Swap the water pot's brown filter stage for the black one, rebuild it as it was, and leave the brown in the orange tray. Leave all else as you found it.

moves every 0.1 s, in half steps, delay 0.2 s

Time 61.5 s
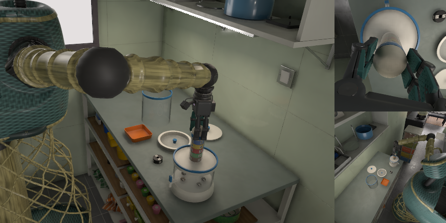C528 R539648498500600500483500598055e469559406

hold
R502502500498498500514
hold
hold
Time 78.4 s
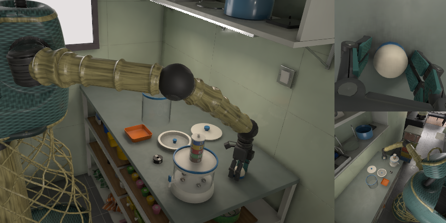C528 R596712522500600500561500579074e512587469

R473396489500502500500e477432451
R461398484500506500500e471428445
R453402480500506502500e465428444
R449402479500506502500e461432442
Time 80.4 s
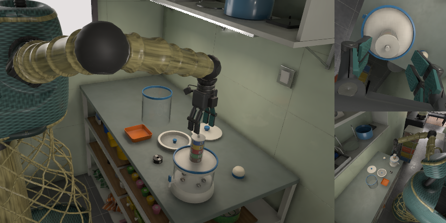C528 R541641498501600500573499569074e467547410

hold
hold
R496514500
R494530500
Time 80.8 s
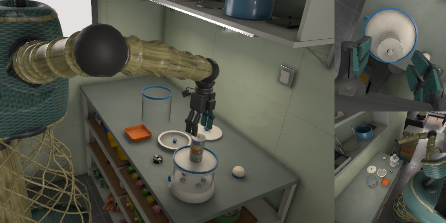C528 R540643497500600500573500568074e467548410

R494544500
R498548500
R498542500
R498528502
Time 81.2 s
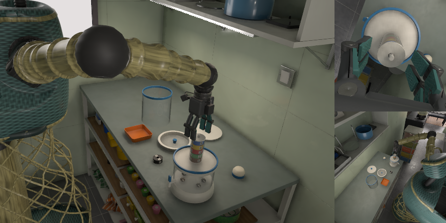C528 R539649497500600500573500568074e468549410

R498512502
Re500508496
hold
R498498500500500500460
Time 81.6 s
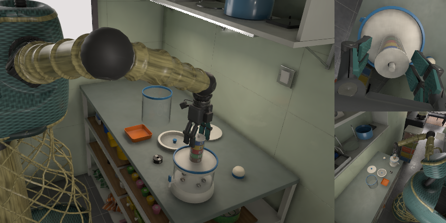C528 R539656497500600500573500568074e470550411

R500498500500500500460
R500500502500500500460
R498500502500500500460
R496500498498500502490
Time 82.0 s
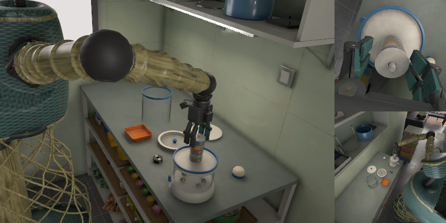C528 R539656497500600500573500568061e470551411

R494500498500500500490
R494500498500500500490
hold
hold
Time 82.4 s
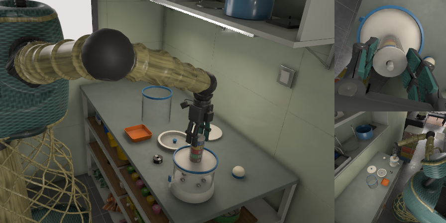C528 R539655497500600500573500568054e470551411

R496502500
hold
hold
hold
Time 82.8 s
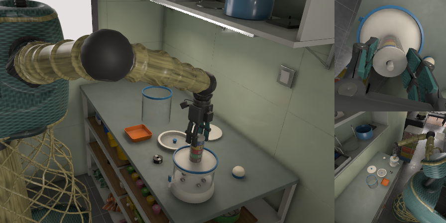C528 R539655497500600500573499568054e470551411

R494478498
R496454498
R496434500e481486489
R496426500e481486491
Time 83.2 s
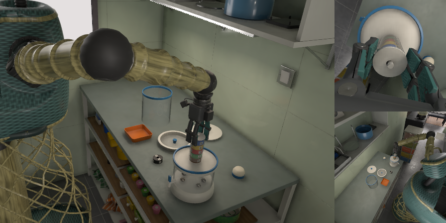C528 R539653497500600500573499568054e470550411

R498422500e482480493
R498420500e484478497
R498420500e484478499
R498422502e484478499
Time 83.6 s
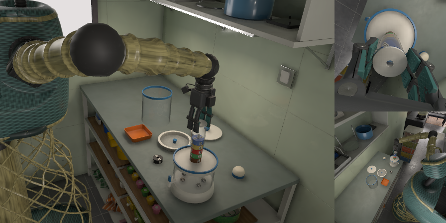C528 R539637497500600501573499568054e465547408

R498422502e486478501
R500426504
R503448514
R508472530
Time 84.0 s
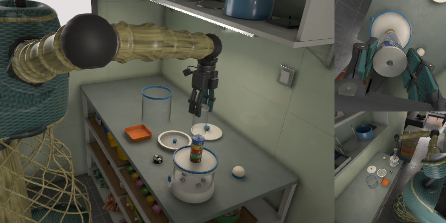C528 R539620497500600500573500568054e462543408

R513498551
R518520569
R518542579e553482563
R518558579e558492565
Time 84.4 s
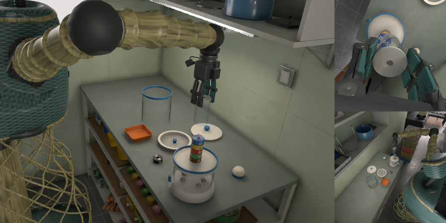C528 R541616505500600500573500568054e464537414

R518572573e558500565
R515584565e555510563
R513590561e555518561
R513592561e553520561
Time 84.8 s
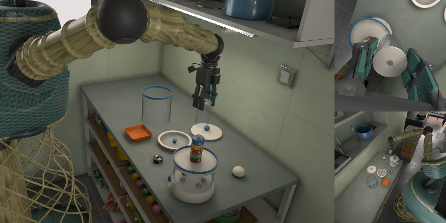C528 R545630521499600499573501568054e476533428

R513592559e553524563
R513594557e551530563
R513594555e549534563
R513596551e547538564
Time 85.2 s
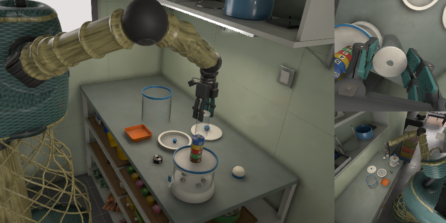C528 R548650534499600499573501568054e489538443

R511598550e545540564
R511598548e543546562
R508594536e537548552
R503586524e528544539
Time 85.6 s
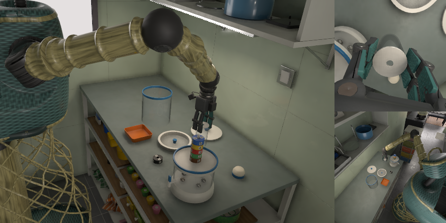C528 R551670545499600499573501568054e500546458

R501566512
R500544502
R500520500
hold
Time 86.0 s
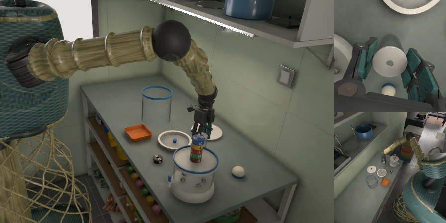C528 R552687550500600500573500568054e506555468

hold
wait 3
R500500498
hold
hold
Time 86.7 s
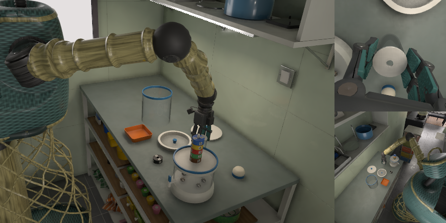C528 R552689550500600500573500568054e507556468

hold
R498510502
R498520502500498500500
R500524500
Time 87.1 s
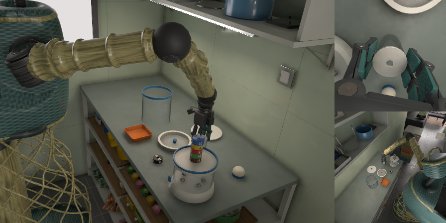C528 R552689549500600500573500568054e507556468

R500518500
hold
R498502500500500500519
hold
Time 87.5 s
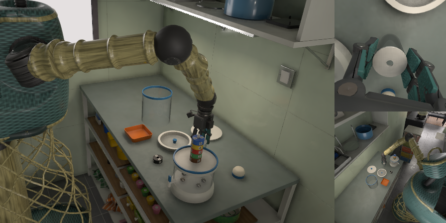C528 R552693549500600500573500569054e508558470

R500502502
hold
hold
hold
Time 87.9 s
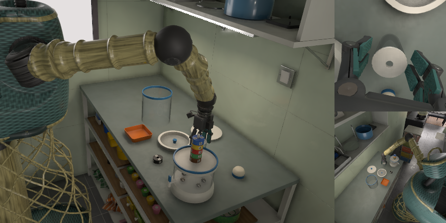C528 R552694549500600500573500569073e508559470

R500476500e495494488
R500452498500500500493
R495426490
R491412478e472454457
R486408461e463454438
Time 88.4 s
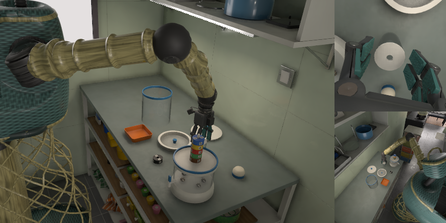C528 R552687549500600500573500569066e507557467

R481410443e454454426
R478412433e448458419
R478412433e446464419
R478412433e444470421
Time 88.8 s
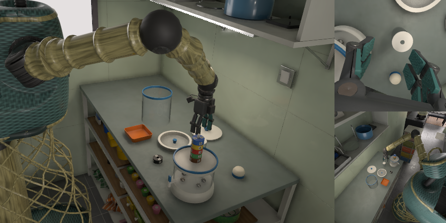C528 R549667539500600500573499569066e499546455

R478414433e442476421
R478420433498502502500e442482425
R478430433e442488429
R476452429e444502429
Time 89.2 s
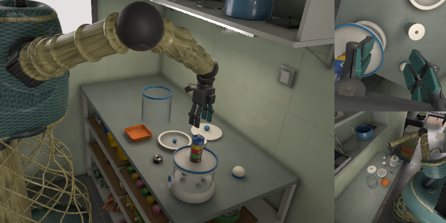C528 R544649525500600501573499569066e486540437

R474476425e448516429
R474492423498500500500e450524431
R476500429e455528436
R483510451
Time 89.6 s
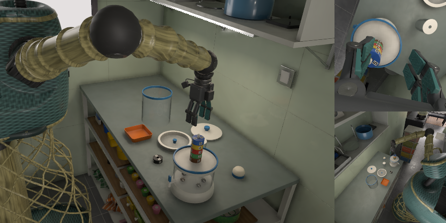C528 R539640509500600501573499568066e474540421

R493516474
R498512492
hold
hold
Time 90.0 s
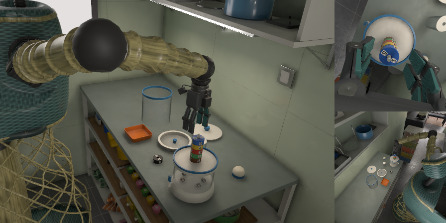C528 R536642500500600500573499568066e467545411

hold
R502520500
R504544500
R502566500
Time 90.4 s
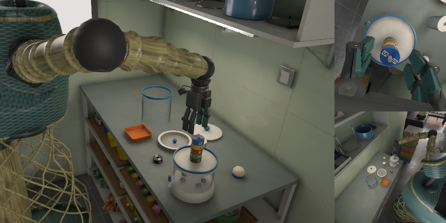C528 R536643500500600500573500568066e467545411

R500578502e525524511
R498582502e527528511
R498578500e525524513
R498558500
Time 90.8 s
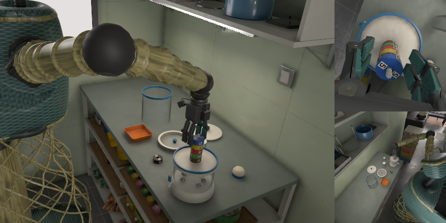C528 R537658500500600500573500568066e471548413

R498538502
R498518502
hold
hold
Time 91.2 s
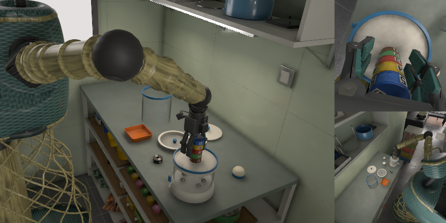C528 R537670500500600500573500568066e475552416

R498498500500500500460
R498498500500500500460
R500500500500500500460
R498502500500500502460
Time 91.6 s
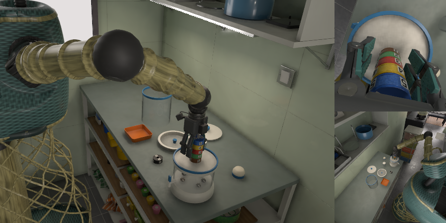C528 R536670500500600500573500568056e476552416

R496502498500500502490
R494500496500500500490
R494502496500500500490
R496502496
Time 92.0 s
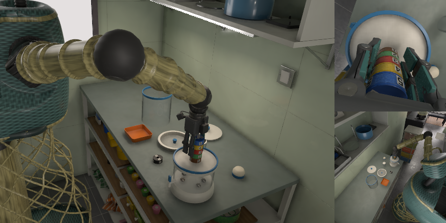C528 R537670500500600500573500569045e476552416

hold
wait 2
R496478498
R496454498e481490485
R496432498e477486483
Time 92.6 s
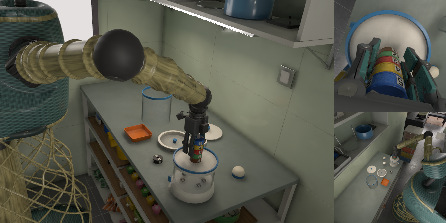C528 R537670500500600500572500569045e476552416

R496422498e473482483
R498418498498502500500e475478487
R498418500e475478487
R498418500
